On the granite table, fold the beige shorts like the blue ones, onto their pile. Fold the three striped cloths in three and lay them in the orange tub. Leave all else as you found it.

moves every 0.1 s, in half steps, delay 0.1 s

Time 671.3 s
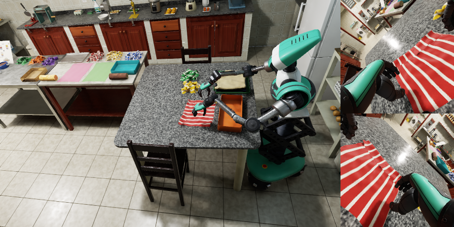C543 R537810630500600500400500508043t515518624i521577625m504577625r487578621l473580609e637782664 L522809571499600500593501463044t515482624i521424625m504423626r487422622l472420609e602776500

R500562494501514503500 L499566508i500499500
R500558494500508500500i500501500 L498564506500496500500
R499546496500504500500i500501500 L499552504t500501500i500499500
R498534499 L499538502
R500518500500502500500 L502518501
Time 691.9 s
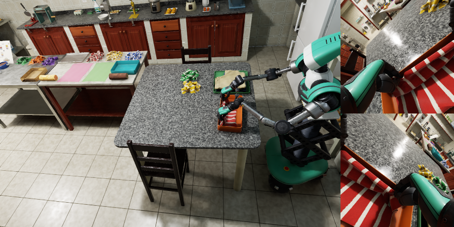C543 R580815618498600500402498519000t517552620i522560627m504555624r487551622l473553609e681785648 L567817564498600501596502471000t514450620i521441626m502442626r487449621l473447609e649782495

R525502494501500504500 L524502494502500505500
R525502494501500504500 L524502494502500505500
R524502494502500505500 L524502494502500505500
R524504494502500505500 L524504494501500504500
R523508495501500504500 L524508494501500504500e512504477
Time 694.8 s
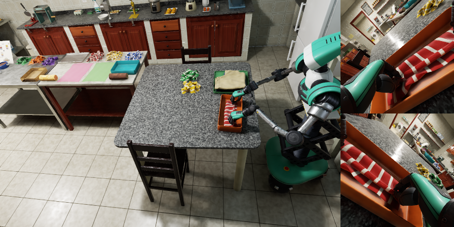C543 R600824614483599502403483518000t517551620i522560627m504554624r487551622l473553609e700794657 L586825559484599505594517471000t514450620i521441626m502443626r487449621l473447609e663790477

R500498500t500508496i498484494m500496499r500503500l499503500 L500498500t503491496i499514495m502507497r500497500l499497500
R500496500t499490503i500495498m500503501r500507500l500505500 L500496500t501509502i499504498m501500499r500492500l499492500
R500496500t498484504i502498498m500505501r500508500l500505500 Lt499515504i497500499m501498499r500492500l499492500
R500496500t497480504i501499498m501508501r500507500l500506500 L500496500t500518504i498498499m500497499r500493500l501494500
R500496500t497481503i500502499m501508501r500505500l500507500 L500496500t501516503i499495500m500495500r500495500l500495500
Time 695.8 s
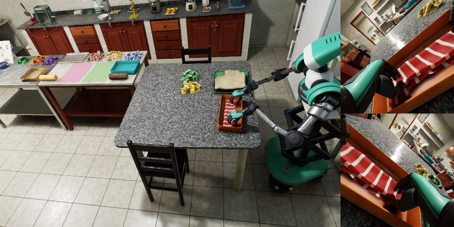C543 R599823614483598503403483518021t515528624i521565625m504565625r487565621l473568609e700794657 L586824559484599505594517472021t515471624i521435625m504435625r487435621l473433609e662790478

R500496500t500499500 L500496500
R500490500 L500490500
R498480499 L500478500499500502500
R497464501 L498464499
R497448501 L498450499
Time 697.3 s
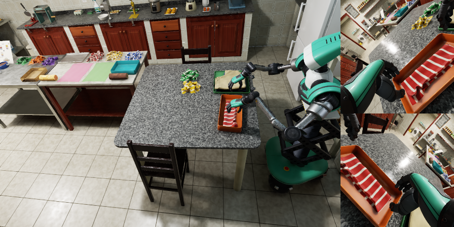C543 R599789618494600497400494496047t515516624i521578625m504578625r487578622l473581609e690781662 L585790555496600506589506455047t515484624i521422625m504422625r487422621l473419610e653777476

R502450518497484490500t500496500i500504500m500504500r500504500 L502446482499512491500l500496500
R504460514498488493500t501495500i500505500m500505500r500504500l500504500 L501458485498508493500t500505500i500496500m500496500r500495500l500496500
R503474510499492497500 L501476490498506495500
R501488504r500502500l500502500 L501488496
Rt500499500
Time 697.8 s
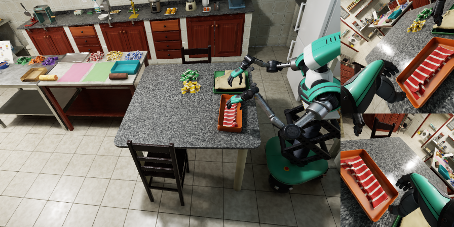C543 R600779622500600496401499485060t515510624i521584625m504584625r487584622l473586609e687775663 L586780551502600504585500448059t514491624i521416625m504416625r487415621l473413610e650771476

hold
hold
R498506495501502498500t500501500i500499500m500499500r500499500l500499500 L497504503t501499500i500501500r500501500l500501500
R493514489501504498500t500504500i500497500m500497500r500497500l500498500 L494512506498498499500t501496500i500503500m500502500r500503500
R487522483501504496500t500506500m500499500l500497500 L492522510497496497500t501494500m500501500r500504500l500503500
R484528479502506494500t501516499i500492500m500496499r500495500l500495500 L492530512497496497500t501485499i500507500m500503500r500505500l500505500
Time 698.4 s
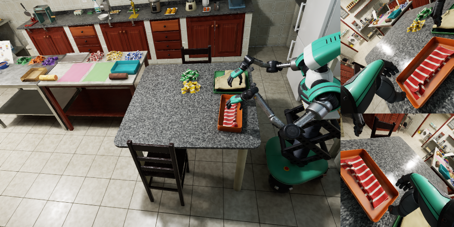C543 R600781621501600496401500486059t515510624i521584625m504584625r487584622l473586609e686776663 L585781551502600504585500448058t515490624i521417625m504417625r487416621l473414610e649771477

R485530478502506494500t500503500i500496500m500496500l500497500 L489534513497496497500t500497500i500503500m500504500l500503500
R485532478501506496500t500509499i500494500m500495500r500495500l500495500 L490534511497496497500t500492499i500506500r500505500l500504499
R487532478501506496500t499497500i500498500m500499500r500498500l500499500 L492532512495496496500t499502500i500502500m500501500r500502500l500500499
R486534480502508494500t499501500i500496500m500495500r500496500l500496500 L492534512495496496500t499499500i500504500m500505500r500505500l500503500
R486532480502508494500t500504500i500497500m500498500l500497500 L491534514497496497500l500504500
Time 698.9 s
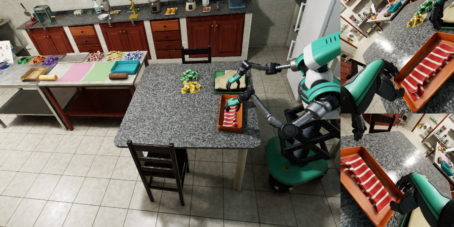C543 R596789615505600497400505492041t515521624i521576625m504578625r487578622l473580609e683777658 L583789554506600501587495451042t515479624i521424625m504421625r487422621l473420609e649773481

R486534480502506494500t501515497i500492498m500495499r500495500l500494500 L490536511497496497500t500497500i500504500r500505500l500506500
R488534481504506495500t500502500i500497500m500497500r500496500l499498500 L490536511497496497500m500504500
R490536481504506495500t500501500i500498500m500498500r500495500l499495500 L492538512495496496500t501493499i500504499m500502500r500505500l499505500
R489536483501508496500t501509498i500494499m500496499l500496500 L494538511495496496500t500500501i500502500r500502500l500502500
R491538484501506496500t500500501i500497500m500496500r500496500 L494538511495496496500t500498500i500504500m500504500r500505500l500505500
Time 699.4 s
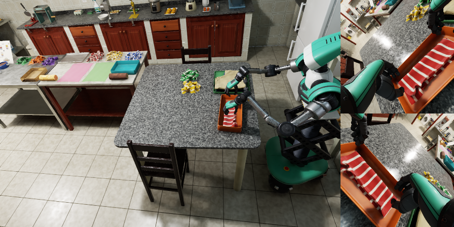C543 R592798611511599499401511498031t515526623i521570625m504573625r487572622l472575609e679778652 L580799557510600497589490455034t515477624i521429625m504427625r487428621l473426609e648775485

R490538486502506494500t499499502i500498501r500497500l500496500 L494538511495496496500t500498501
R492538487502506494500t499497502i500499501m500497501r500495500l500495500 L494540511497496497500t500496500i500504500m500504500r500505500l500505500
R492538487500506494500i500497501m500496501 L492540510498498495500t500496500i500504500m500504500
R491538488501504492500t500504500i500495500m500496500r500495500l500496500 L492540510496498492500t500496500i500504500m500504500r500504500l500504500
R491538488501502492500m500495500r500497500 L494538511496498492500t500496500i500504500m500504500l500503500
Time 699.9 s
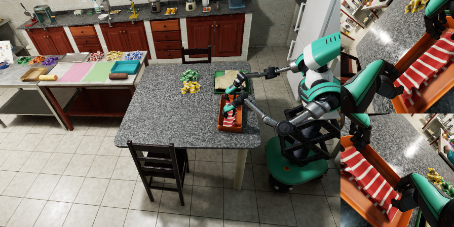C543 R590808607516599499401516504024t515528624i521566625m504568625r487565622l473567609e677780647 L579809560514599494589485458025t515473624i521434625m504432625r487435621l473432609e647777490

R493538491501502492500t500506499i500496499m500498499r500496500l500496500 L495540509496496494500t500496500i500504500m500504500r500504500l500505500
R494538492499502491500t502517494i499491497m500495498 L497540509496498492500t499496500i500504500m500504500
R494538492498502493500t500504500i500496500m500496500r500497500l500496500 L497540508496498492500t499496500i500504500m500504500r500504500l500504500
R498538493500502494500i500499501r500498500 L498540506498498495500t500496500m500504500
R506538496500502494500m500497501 L504538501498498495500t501492498i500504499m500502500
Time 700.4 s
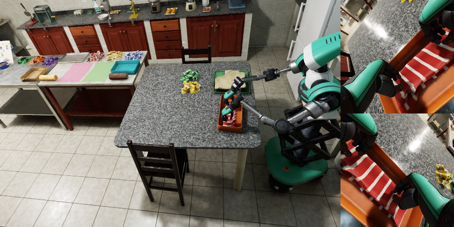C543 R588817605523597498403523505005t516540622i521557624m504562624r487561622l473563609e675781642 L578818562521597491589478460014t515468624i521439625m504438625r487439621l473437609e647779496

R517528493t500502499i500498499m500499499 L518528498t500499500i500501500m500501500e505508491
R530520494t501511496i500493498m500497499e517514517 L530518494t500493498i500503499m500502499
R539508493t500499500i500501500m500499500 L538510490t501485494i500508497m500504498
R541500491i500503501 L538502490t500499500i500501500m500501500
R537496492 L533496491t500507502i500497501
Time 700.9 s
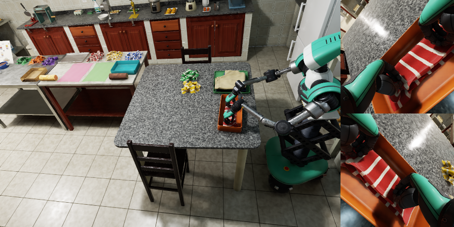C543 R593825603526597498404526506000t516542622i521555624m504558624r487559622l473561609e678784643 L583826561523597490589475461000t515458622i521445624m504442624r487441621l473439609e649781493

R529488496 L527488490
R517476500 L515476493
R507464505500500500500t500498500m500501500l500501500 L506464494500500500500t500503501i500498501m500499501r500499500l500499500
R502458507499498504500 L499456496501502503500
R501456509500494506500i500501500r500501500 L499456496502504505500t500502500i500498500m500499500r500498500
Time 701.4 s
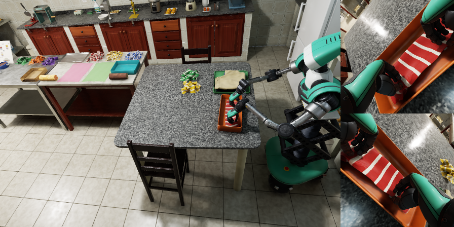C543 R600820602526597498404526506008t515536624i521558625m504558625r487559622l473561609e681786646 L588822559523597490589475461008t515465624i521442625m504442625r487441621l473439609e651782488

R500458511499492508500l500501500 L500456494504506508500m500499500l500499500
R500458511499490508500t500499500i500502500m500501500r500502500l500501500 L500458494504506508500m500498500l500499500
R500460513499492508500 L498458495504506508500t500501500i500499500m500499500
R499460515499492508500t500498500i500502500m500502500l500501500 L496458494506506508500t500501500i500499500m500499500r500499500l500498500
R498462516499492508500r500501500l500501500 L496458494506506508500i500499500m500499500
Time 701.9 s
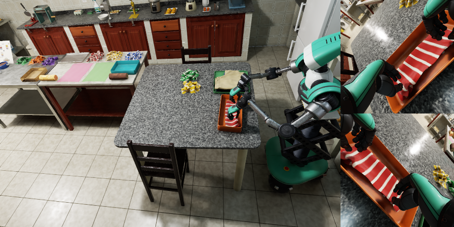C543 R599810605519598499402519500011t515534624i521560625m504560625r487561622l473563609e682783650 L588811558517598492588481457012t515466624i521440625m504440625r487439621l473438609e650779485

R498460518499492508500m500502500r500501500l500502500 L496460494504506508500t500502500i500498500m500498500r500498500
R495462520499492508500i500501500r500501500 L495460496504506508500
R495462520499492508500t500499500i500501500r500502500 L495462496504506508500l499499500
R495464520499492508500r500501500 L493462495504506508500
R496466524501492509500t500498500i500501500m500501500r500501500l500501500 L493462495504506506500t500501500i500499500m500499500r500499500l500498500
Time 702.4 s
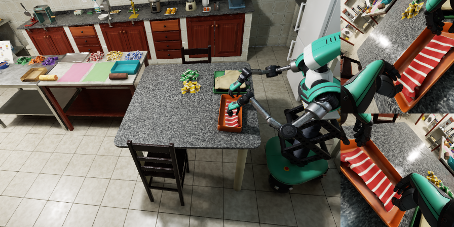C543 R598800609512599499401511493015t515532624i521562625m504562625r487562622l473565610e683781654 L586801557509599495587490451016t515468624i521438625m504438625r487437621l473436609e650777482

R496466524499492508500i500501500r500501500 L493462495504504506500l500499500
R496466524499492508500i500502500m500502500l500502500 L492462497504504508500t500502500i500498500m500498500r500498500l500499500e495484490
R493466525499492508500r500501500 L491464497504506508500i500499500m500499500
R493468525499492508500t500499500r500501500 L492466497504506506500i500499500m500499500l500499500
R494474523500494506500 L492472497502504505500
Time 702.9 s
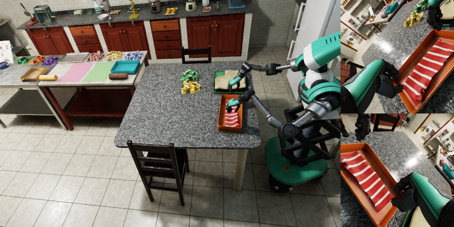C543 R597791616504600500401504485019t515530624i521564625m504564625r487564622l473566610e684778659 L584791556503600499585497447019t515470624i521436625m504436625r487436621l472434609e649774480

R496482518501496504500 L494480498502502505500
L498490499501502503500
R499498502 L501496498
hold
hold
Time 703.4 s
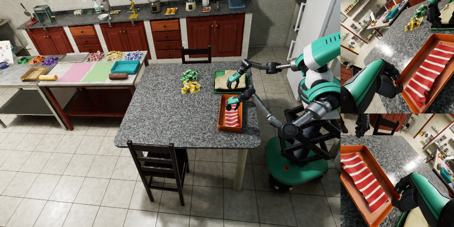C543 R595787619500600500402501482020t515530624i521564625m504564625r487565622l473567610e685777660 L582787556500600500583500445020t515470624i521436625m504436625r487435621l473433609e649772480

hold
B502496500
B506488500
B511478500
B516469501
B520461501
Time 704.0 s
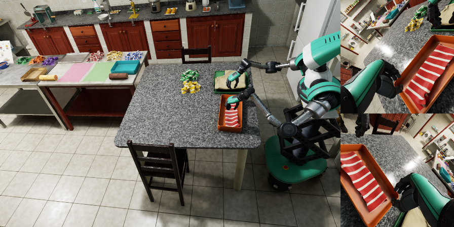C543 R594787623500600501402501482020t515530624i521564625m504564625r487565622l473567610e683777665 L581787559500600501584501445020t515471624i521436625m504436625r487435621l473433609e647772484

B524454501
B526448500
B529443501
B531439501
B532437501
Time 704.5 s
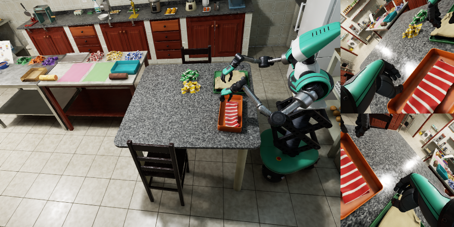C543 R587787650501600500402501482020t515530624i521564625m504564625r487565622l473567610e676777691 L574787586500600500584500445020t515471624i521436625m504436625r487435621l473433609e640772510

B532436500
B532437501
B532438501
B530441501
B528445501
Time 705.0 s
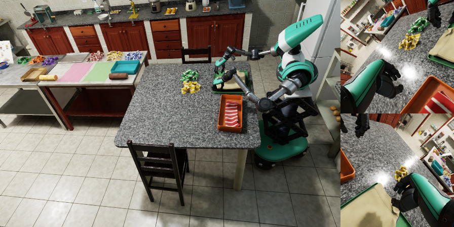C543 R577787685501600500402501482020t515530624i521564625m504564625r487565622l473567610e666777726 L564787621500600500584500445020t515471624i521436625m504436625r487435621l473433609e631772545

B525451501
B522458500
B518466500
B513474500
B509482501
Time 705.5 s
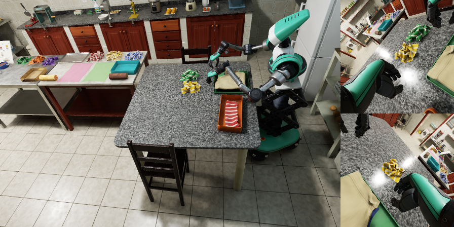C543 R569787711501600500402501481020t515530624i521564625m504564625r487565622l473567610e659777753 L557787648500600500584500446020t515471624i521436625m504436625r487435621l473433609e624772572

hold
hold
hold
hold
hold
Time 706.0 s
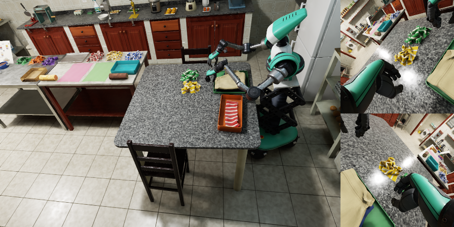C543 R568787715501600500402501481020t515530624i521564625m504564625r487565622l473567610e657777757 L556787651500600500584500446020t515471624i521436625m504436625r487435621l473433609e623772576

hold
R494500506497498501500t500498500i500502500m500502500r500502500l500502500 L490498503502502501500t500502500i500498500m500498500r500498500l500498500
R484498509497498503500t500496500i500504500m500504500r500504500l500504500 L482498502504504501500t500503500i500497500m500497500r500497500l500497500
R472496518496496505500t500495500i500505500m500505500r500505500l500505500 L469498504506506502500t500505500i500495500m500495500r500495500l500495500
R464496523494494506500i500503500m500503500r500503500l500503500 L460498505508506503500t500503500i500497500m500497500r500497500l500497500
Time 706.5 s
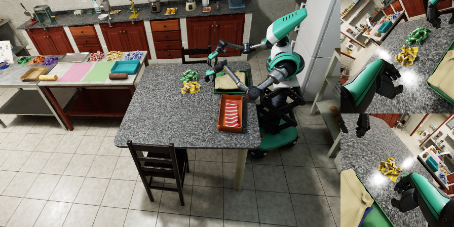C543 R567787717500600499402500480023t514528624i521566625m504566625r487566622l473569610e657777757 L554787652499600501583501445023t515472624i521434625m504434625r487434621l473432609e622772577

R461496526494492506500t501494500i500505500m500505500r500505500l500505500 L457496508509508503500t500506500i500494500m500494500r500494500l500494500
R461498526493492508500t501497500i500503500m500503500r500503500l500503500 L457496508509508503500t500503500i500498500m500498500r500498500l500498500
R463496525493494508500t500493500i500507500m500507500r500507500l500507500 L457496508509508505500t500507500i500493500m500493500r500493500l500493500
R463498525493494508500t500497500i500503500m500503500r500503500l500503500 L457496508507508505500t500503500i500498500m500498500r500498500l500498500
R461496526494494506500t500492500i500507500m500507500r500507500l500507500 L457498508507508505500t500507500i500493500m500493500r501493500l500493500
